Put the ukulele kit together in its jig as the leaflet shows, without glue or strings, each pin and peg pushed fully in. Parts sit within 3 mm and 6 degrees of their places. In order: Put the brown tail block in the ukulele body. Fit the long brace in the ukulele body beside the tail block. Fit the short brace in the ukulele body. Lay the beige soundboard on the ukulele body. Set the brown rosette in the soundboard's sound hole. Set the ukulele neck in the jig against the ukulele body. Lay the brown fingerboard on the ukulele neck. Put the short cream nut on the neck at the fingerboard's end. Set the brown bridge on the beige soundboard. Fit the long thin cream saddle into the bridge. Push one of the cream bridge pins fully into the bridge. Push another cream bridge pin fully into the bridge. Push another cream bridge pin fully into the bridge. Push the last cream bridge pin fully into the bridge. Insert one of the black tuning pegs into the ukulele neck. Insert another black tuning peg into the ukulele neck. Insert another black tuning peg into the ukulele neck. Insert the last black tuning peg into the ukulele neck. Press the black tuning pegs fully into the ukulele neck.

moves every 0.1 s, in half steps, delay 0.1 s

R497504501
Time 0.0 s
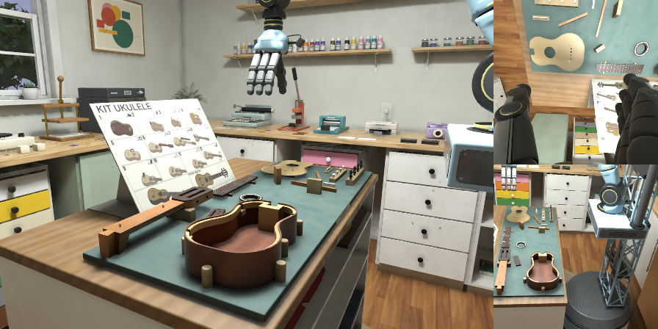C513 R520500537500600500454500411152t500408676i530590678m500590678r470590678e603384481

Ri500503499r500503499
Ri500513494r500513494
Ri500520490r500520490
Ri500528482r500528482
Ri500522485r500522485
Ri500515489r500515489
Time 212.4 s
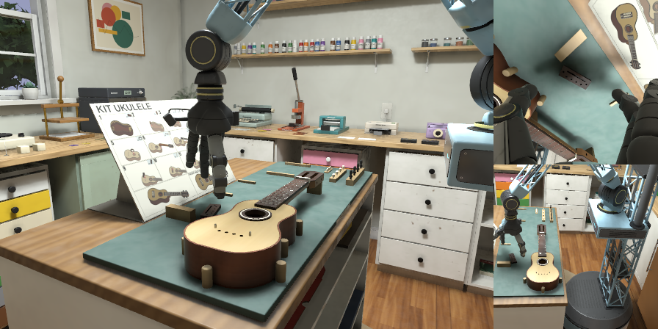C513 R481551443500600500460500592131t500421676i530622660m500575678r470621660e556401430

R499502502500408500500t500507500m500489500
R498502504500408500500t500507500m500489500
R498502504500408500500t500507500m500489500
R498504504498408499500t500507500m500489500
R497504501498408499500t500508500m500488500
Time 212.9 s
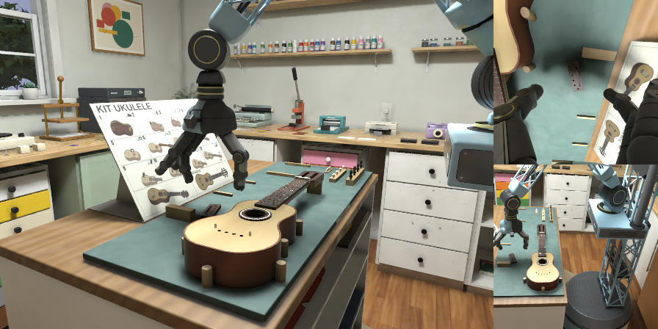C513 R481550443500600501405500532105t500430676i530622660m500559678r470621660e557400441

R497504501498408499500t500509500m500488499
R498502504497408501500t500509500m500488494
R498504504497408501500t500509500m500488489
R498504504497408501500t500509500m500489485
R496504503499408502500t500509499m500490487
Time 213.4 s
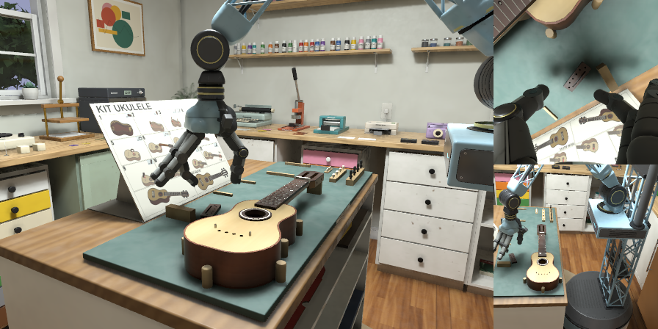C513 R481551443500600499413499451075t500442676i530622660m500540670r470621660e558401453

R498502504499408502500t500509498m500497492
R498502504498408499500t500510494m500497497
R498504504498408499500t500511489m500497499
R496504503498406499500t500511485m500497500
R499504502497406501500t500511487
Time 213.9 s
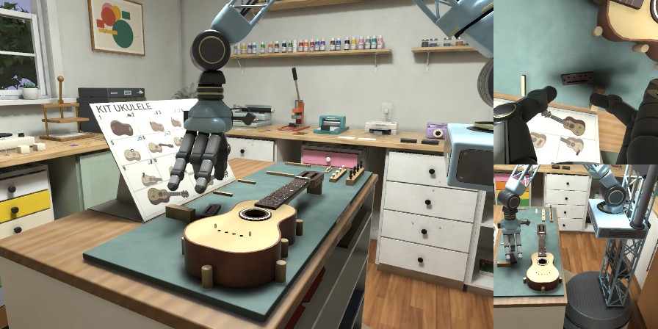C513 R481551444501600498478498402051t500457669i530622660m500532660r470621660e558403465

R497504501497408501500t500507494
R496504503498408499500t500499504i500500499m500496499r500501499
R496504503498408499500t500496503i500503497m500499500r500504497
R497506501498408499500t500499498
R497510501497408501500t500504495m500502500
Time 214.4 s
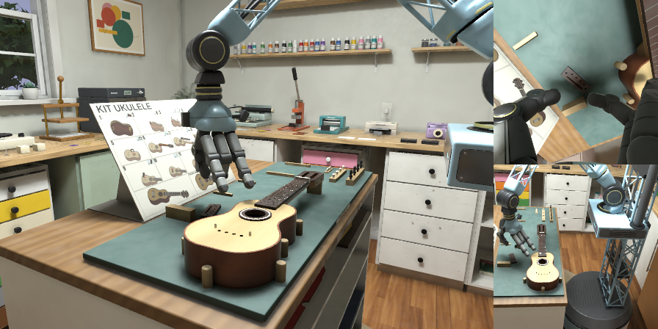C513 R481551444503600498558497419043t500462662i530620661m500529660r470622660e558408478

R497518501498408499500t500502497m500501500
R496532503498414499500i500503498m500498499r500498501
R496558503498430499500i500504496m500501500r500500499
R497576501498452499500t500498500m500500501r500501499
R498572499500476500500t500501500i500499500m500498500r500499501
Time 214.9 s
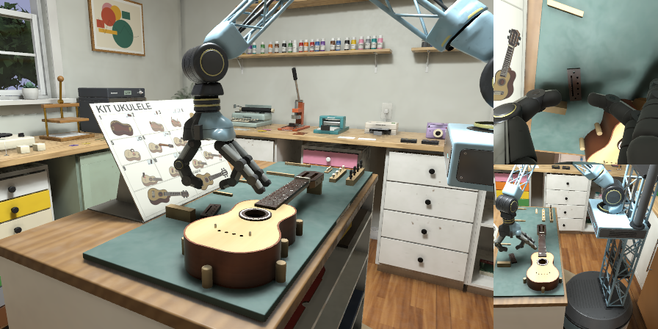C513 R481559445505600499598495478041t500465658i530623658m500530659r470623658e555418488

R498552499t500501499i500493506m500496499r500497503
R499526502r500493506
Rt500500499i500503498m500502501r500502499
R497504501t500503500m500503501
Rt500502500m500504501
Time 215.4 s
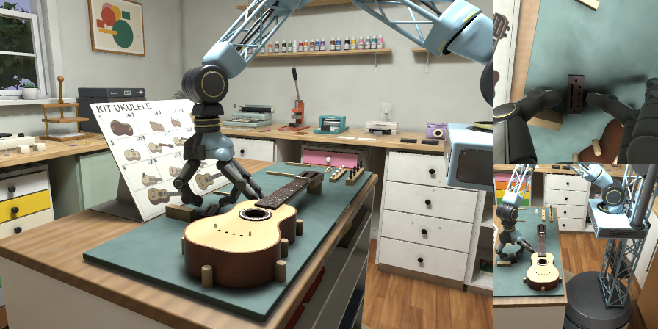C513 R481567445505600499599495485039t500465657i530621660m500528660r470622659e550424489

Rm500502500
Rr500501499
R497514501
R497528501498500499500
R497528501
R497516501
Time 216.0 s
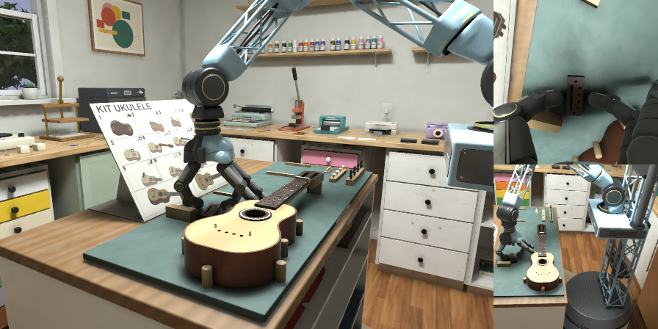C513 R481570444505600499599495484040t500467658i530624657m500530660r470623658e549426490

hold
R498506499500500500500t500500501
Rm500499500
Rt500504501m500496500
Rt500505501m500495500
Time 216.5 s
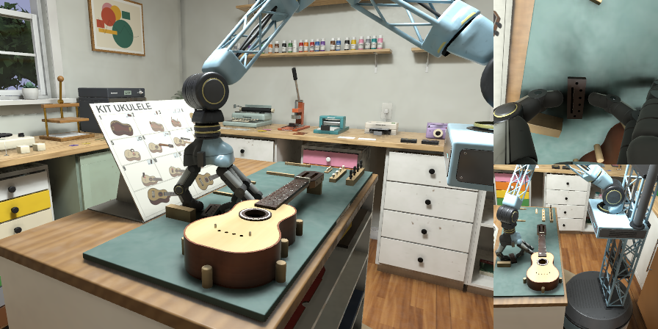C513 R480571444504600499599496484039t500468657i530624657m500530660r470623658e548426490

Rm500495500
R499506502m500495500
Rt500503500m500495500
Rm500495500
Rt500503500m500495500
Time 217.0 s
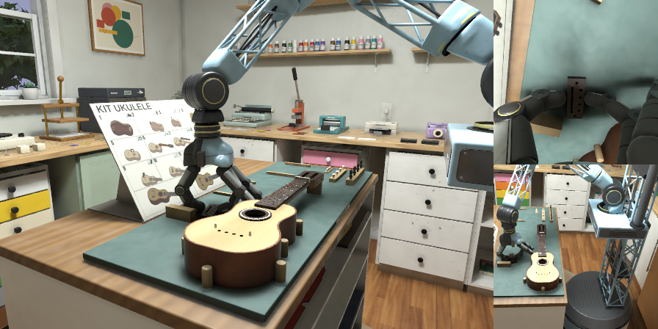C513 R480571444504600499599496484028t500472657i530624657m500524660r470623658e548426490

Rt500503501m500499500
Rt500499500m500498499r500501499
Rt500502499i500497503m500494497r500498502
Rt500504498i500493506m500490495r500494505
Ri500491508r500491507
R499486502t500506498i500492507m500491496r500490507
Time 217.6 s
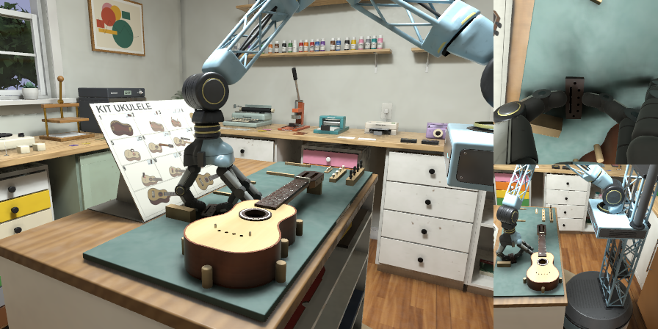C513 R480571444504600499599496484022t500474657i530620661m500519659r470619662e548426490

R499458502i500492506r500493505
R498424499500504500500i500493505m500493498
R499396493500508500500t500507498i500495503m500492498
R505394469500528500500i500495503r500502498
R513408439500552500500t500507497i500495503m500491496
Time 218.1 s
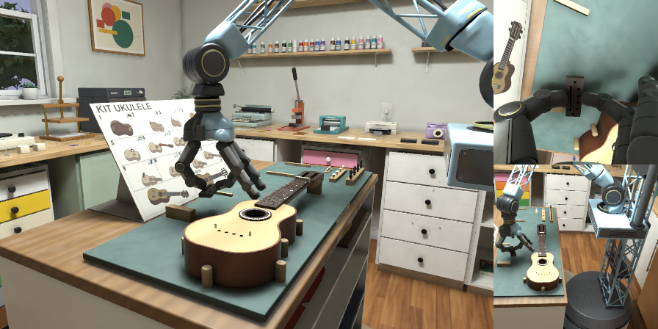C513 R481554443504600499598496480020t500475658i530609669m500518660r470606672e555418489

R518440415501572498500t500507497i500493504m500490496
R520470407499578497500
R520492407499580497500
R519500409498582499500i500496502m500490495r500505497
R520502407500582500500
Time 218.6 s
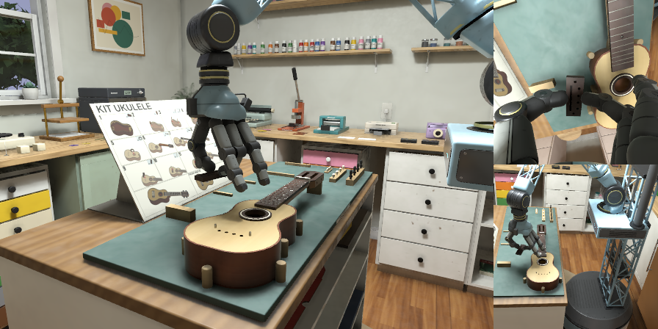C513 R486542422503600497566496425020t500475658i530602673m500519661r470602674e560403471

R522502408500580500500
R522502408498580499500i500497501
R522502408498578499500
R521504410500578500500i500497501
R520512412500576500500i500497501
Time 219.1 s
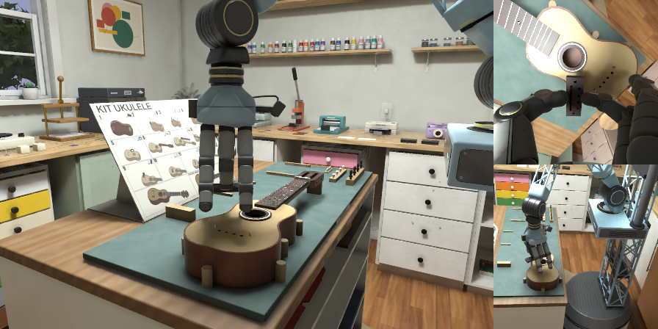C513 R493543398500600496499496400020t500475658i530597675m500519661r470607671e561397449

R520530416498572499500
R515544436498556499500
R506550467500530500500
R501540494
R498522504
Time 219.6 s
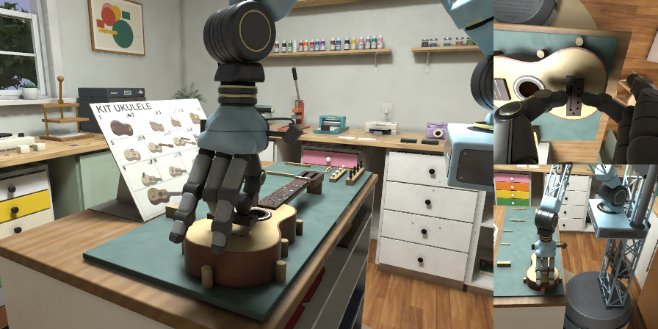C513 R497551382498600497454497411020t500475658i530595676m500519661r470607671e559398431

hold
hold
hold
R497504501
R497506501501500503500
R497510501
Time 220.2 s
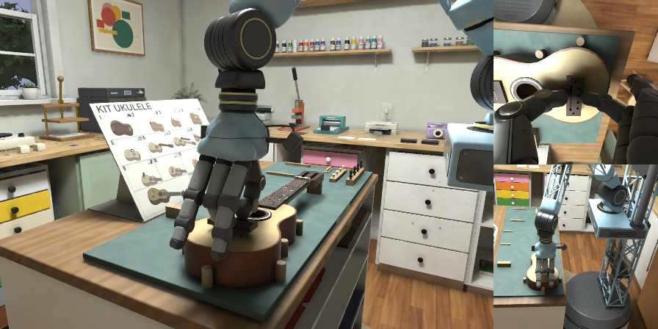C513 R497552382498600497454496411020t500475658i530595676m500519661r470607671e558399431

R499508502
R498508504
hold
R496504500
R496504498
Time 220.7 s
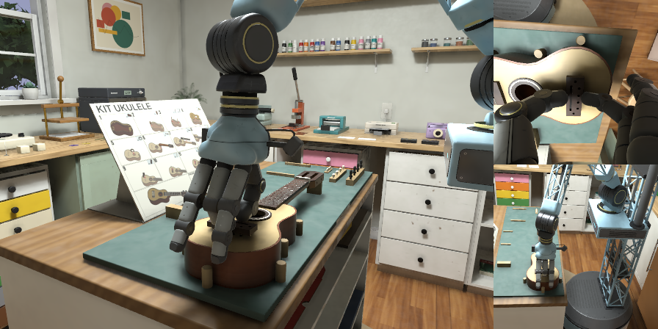C513 R497554383497600497454496411020t500475658i530595676m500519661r470607671e558399430

R498504499
R500504500
hold
R499506502
R496508503
R497508501
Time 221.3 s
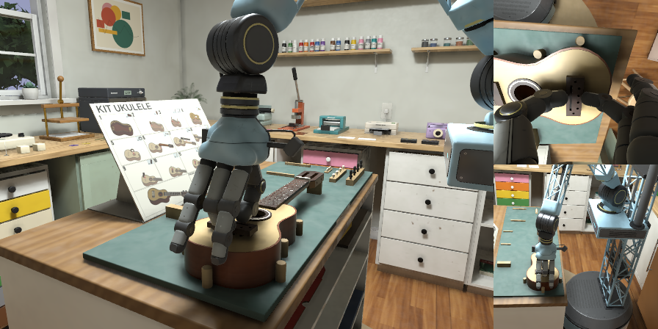C513 R497554382497600497454496411020t500475658i530595676m500519661r470607671e558399429

R497506501
hold
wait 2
Rt500504498m500494497
Rt500501500m500499500
Rt500499500m500501500
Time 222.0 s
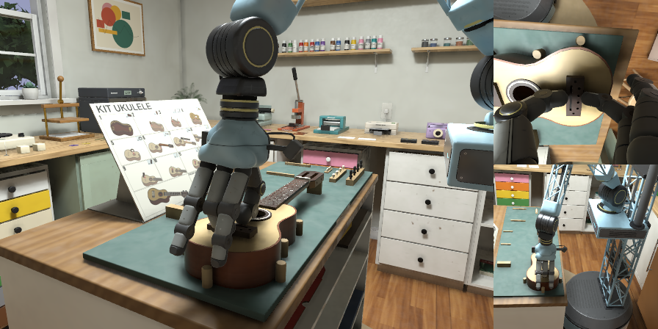C513 R497555382497600497454496411020t500475658i530595676m500519661r470607671e557400429

hold
Rt500498500m500502500
Rt500497500i500510495m500505500r500506496
R497504501t500495500i500519489m500507500r500511492
Rt500497500i500520488r500509493
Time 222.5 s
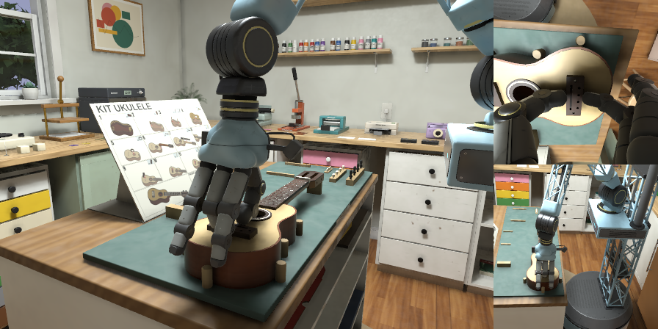C513 R497555382497600497454496411025t500473658i530599674m500522661r470609669e557400429

Ri500519487
Ri500513491r500507494
Ri500508494m500501499r500509493
Ri500504496
hold
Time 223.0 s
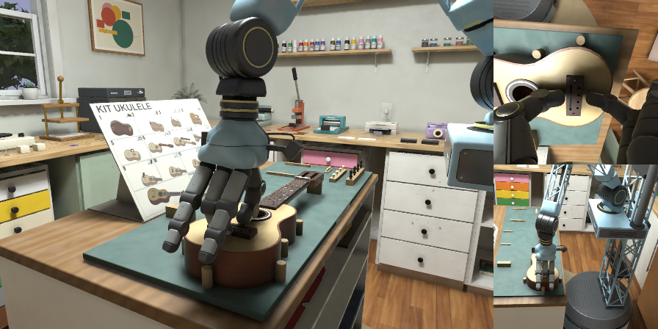C513 R497555382497600497454496411032t500471658i530623659m500526660r470623659e557400429

Ri500504496r500501499
Ri500503497r500502498
Ri500503497
Ri500503497
R499492502i500503497r500503497
R499472502i500503497
R499456502
R499454502i500503497
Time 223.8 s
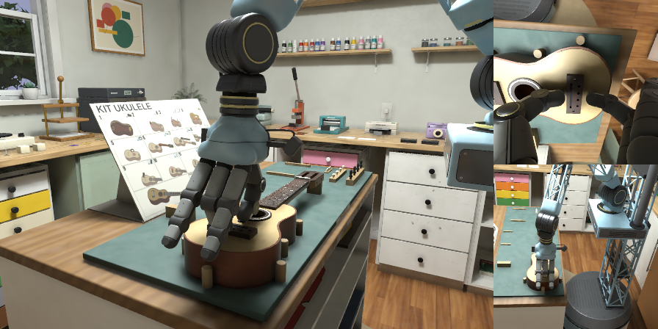C513 R497553382497600497454496411033t500471658i530617663m500527660r470622659e559398430

R497466501i500505496
hold
R497498501i500505496
Ri500505496
R497502501i500504496
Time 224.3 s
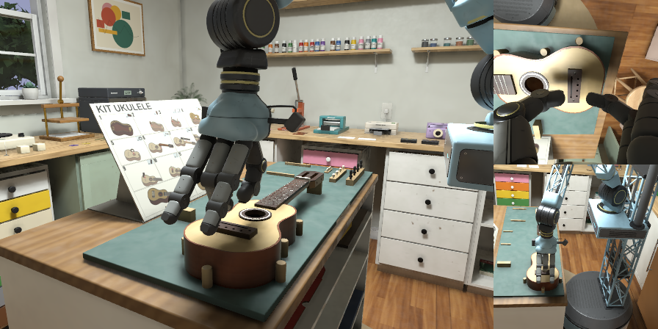C513 R497545382497600497454496411033t500471658i530620661m500527660r470622659e563395431

Rt500499502m500502502
Rt500489512i500504496m500514512
Rt500467520i500503497m500537520
Rt500448517m500554516
Rt500452509m500548506
Ri500503497m500529499
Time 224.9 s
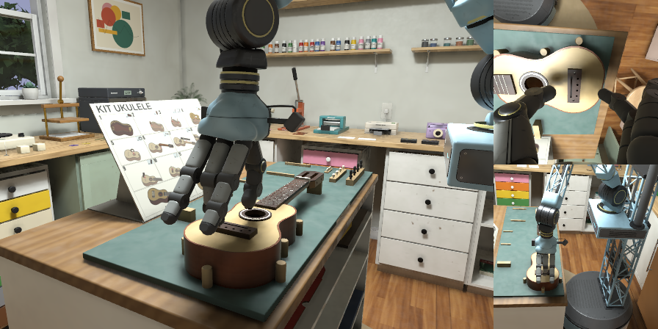C513 R497545382497600497454496411093t500444677i530620661m500560679r470622659e563395431

Rt500481497m500513498
Rt500491497i500503497
Ri500503497
R504504518500504500500t500501499i500506495m500496500r500502498
R523504552500514500500t500505499m500492500
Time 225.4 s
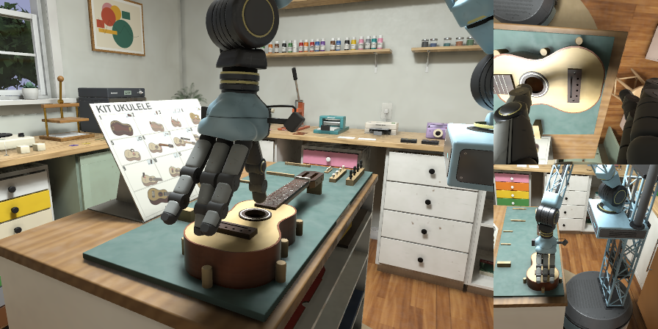C513 R497545382497600497454496411152t500409676i530618663m500591678r470622659e563395431

R539504587500522500500t500508500m500490500
R551504611500528500500t500510500m500490500r500503497
R553504621500532500500t500510500m500490500
R554506624500534500500t500509500m500489500
R554506624499534497500t500507499m500490499
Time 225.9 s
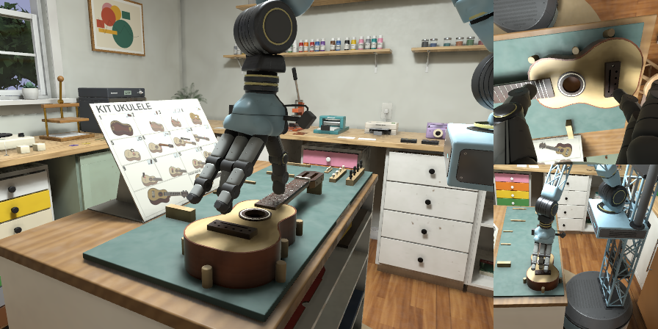C513 R507546404496600498438496422134t500420676i530624657m500577679r470621660e572389438

R555506622499534497500t500506499m500490499
R555504622501532498500t500506500m500489500
R555504622501532498500t500507500m500489500
R555506622501532498500t500508500m500488500
R554506624501534498500t500509500m500488500
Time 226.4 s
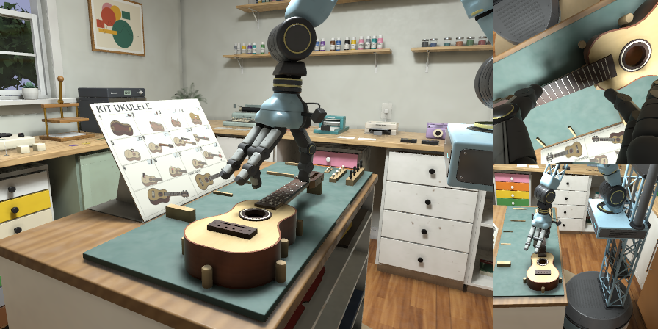C513 R521546435495600498418495443108t500429676i530624657m500561678r470621661e584383448

R553506621501534498500t500509500m500488500
R555504622501534498500t500509500m500488500
R554506624501532498500t500509500m500488500
R554506624501532498500t500509500m500488500
R553506621501532498500t500509500m500488500
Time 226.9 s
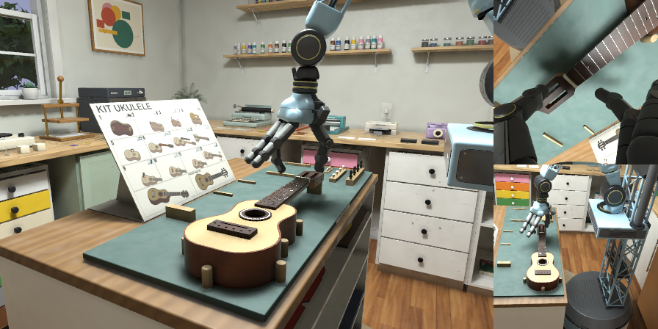C513 R535547467496600499405496471079t500441676i530624657m500543678r470621661e593381458

R553504621501534498500t500509500m500488500
R555504622503532499500t500510500m500488500
R554506624503532499500t500511500m500488500
R554506624500532500500t500512500m500488500
R554506624500534500500t500512500m500495500
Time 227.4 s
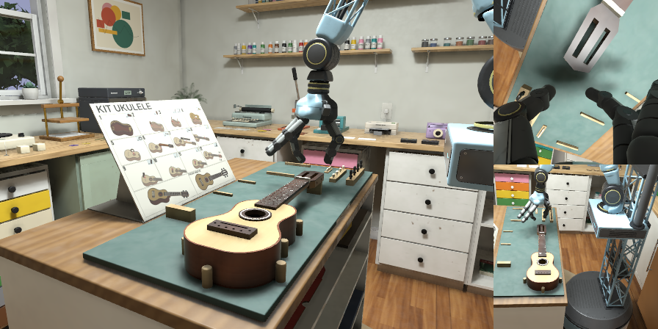C513 R549547498496600500400496499049t500454676i530624657m500526678r470621661e599381469

R555504622501534498500t500512500m500495500
R555504622501532498500t500513500m500497500
R553508621501532498500t500513500
R555516622503534499500t500513500
R550530610503530499500t500502499m500497499
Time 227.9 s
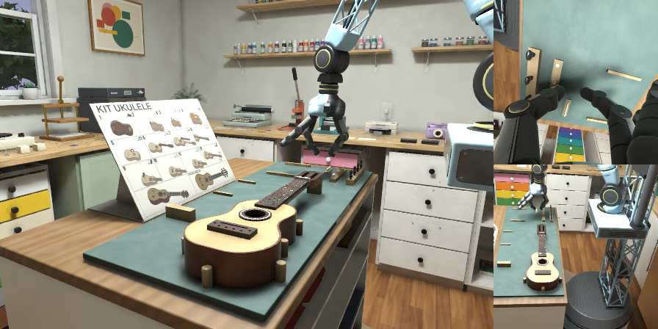C513 R563548529496600500404496528023t500471676i530624657m500518678r470621661e603384482

R538550589500524500500t500504498i500498501m500492497r500502498
R525564557500514500500t500503500i500500499m500501500r500504496
R511564528503506499500t500502500i500501499m500499500r500504496
R502546505503502499500t500505499i500502498m500496499r500503498
R496524498t500508497i500498501m500489496r500498501
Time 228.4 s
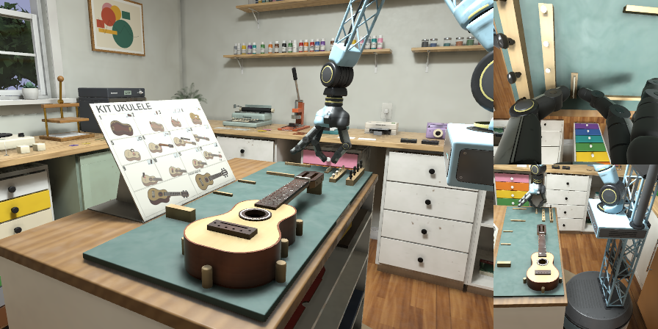C513 R572560549496600501411496545013t500478676i530620661m500515677r470620661e600393498

Rt500502500i500504496m500503501r500505496
Rt500500501i500505496
Ri500510491
R498510499i500507493
R500524500i500503497
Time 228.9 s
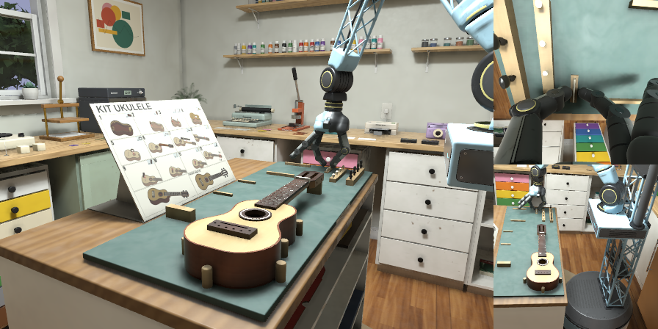C513 R571563548497600502411496546011t500481675i530622660m500515678r470624657e599395499

R500530500
hold
hold
hold
R497506501
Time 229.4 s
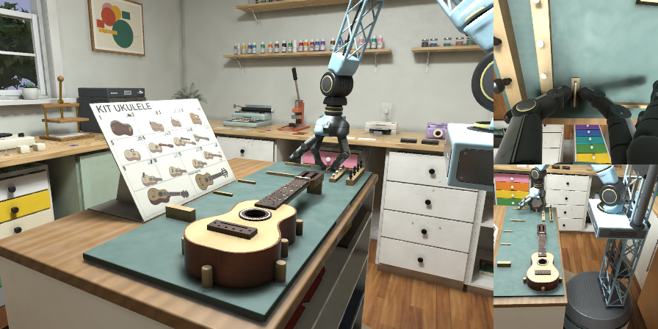C513 R572566548497600502411496546012t500481675i530625657m500516678r470625657e598397502

Rt500501500m500499500
Rt500504500m500495500
hold
Rm500495500
Rt500504500m500495500
Rt500504500m500495500
hold
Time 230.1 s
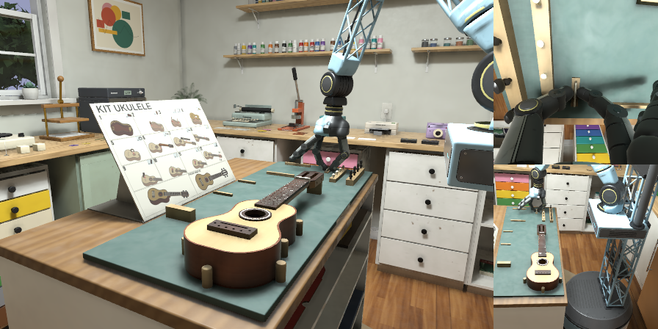C513 R572566548497600501411496546004t500484675i530625657m500511678r470625657e598397502

Rt500504501
R498506499498500499500t500501499i500499501m500496498r500499500
Rt500504498i500495505m500491496r500496503
R497504501t500506497i500493506m500487494r500493506
R497482501i500493506r500492506
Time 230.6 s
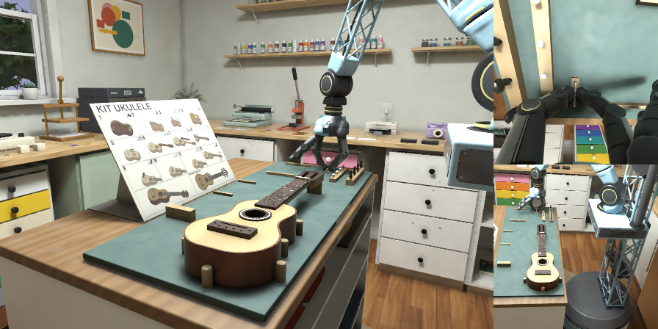C513 R572566548497600501411497546000t500486676i530624658m500509678r470623658e598397502

R497454496i500492506r500492506
R486428475500494500500t500506497i500492506r500492506
R473422446500484500500i500492506r500492505
R458442416500476500500i500492505r500492505
R449466398499472502500i500492505r500492505
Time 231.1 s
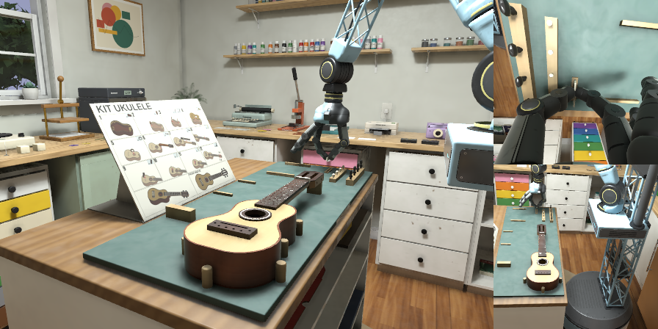C513 R569553543497600501409496541000t500487675i530612667m500508678r470612667e602389491

R443486386497468501500i500492505r500492505
R442494383497466501500i500492504r500492505
R443498382496466503500i500494503r500491504
R442498383496468503500
R444496384496468503500i500495502r500495502
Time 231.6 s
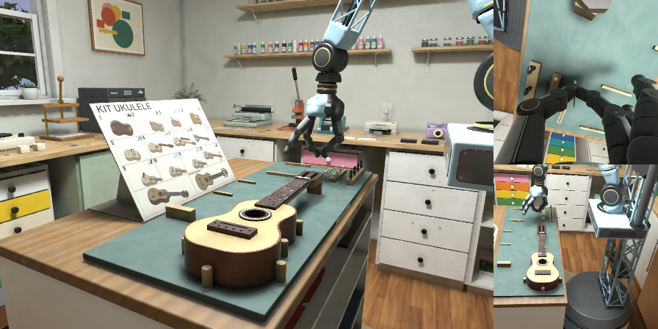C513 R556548514495600500401495514000t500487675i530600674m500508678r470599674e602382476

R442496383496468503500
R442498383496468503500
R442498383496468503500
R440496384496468503500
R442496383496468503500
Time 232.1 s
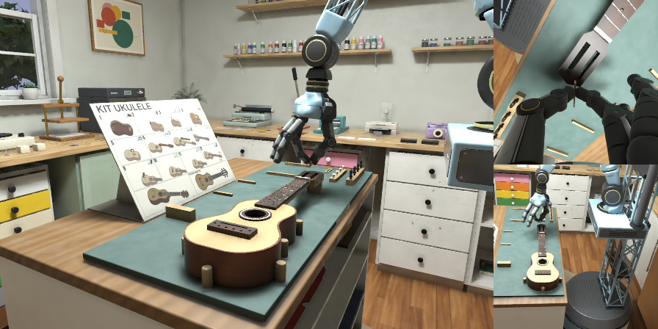C513 R543546484494600497401494486000t500487675i530596676m500508678r470595676e599380465

R442498383496468503500
R442498383496468503500
R441496383496468500500
R442496383496468500500
R442498383495468502500
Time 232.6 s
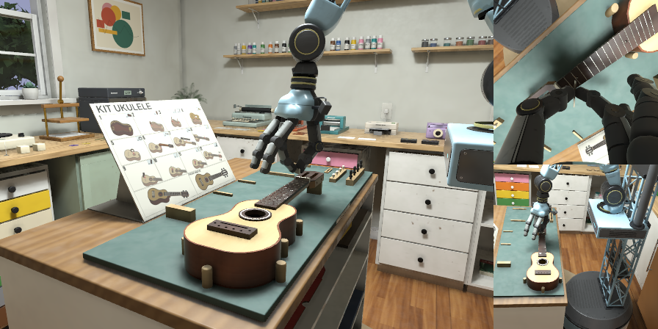C513 R529544453494600493409492458000t500487675i530596676m500508678r470595676e593380457

R442498385496468503500
R442496385496466503500
R441496383496466500500
R442496383496468500500
R442498383496468500500
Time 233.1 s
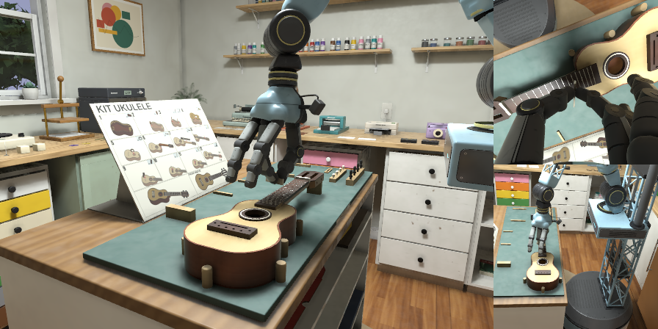C513 R516543423496599490426491434000t500487675i530595676m500508678r470595676e582384451

R443498382495468502500
R442500383495468502500
R447504392496470500500
R453512407497474501500
R466524438497484501500
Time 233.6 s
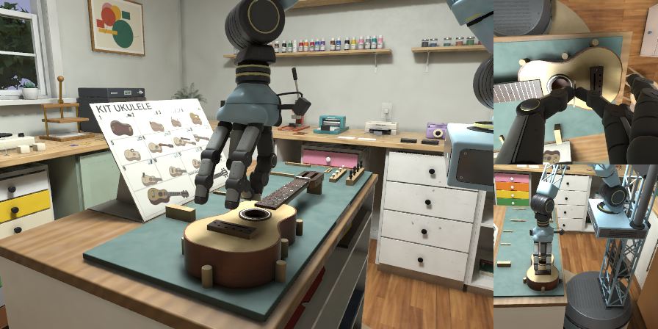C513 R502542393500599487447489416000t500487675i530595676m500508678r470595676e568392444

R482534469497492501500
R493526492
R497514501
hold
R499502502
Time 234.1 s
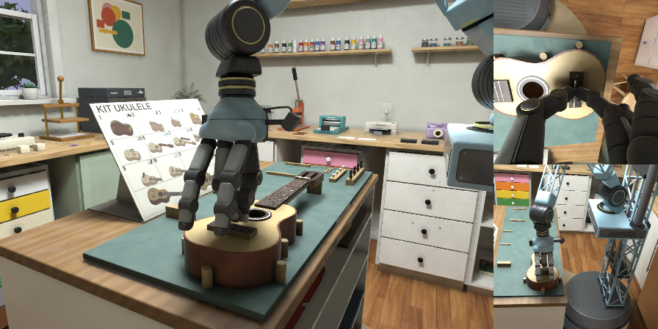C513 R498547384501599486454488412000t500487675i530595676m500508678r470595676e560397441

hold
R497506501
R496508503
R496510503
R496508503
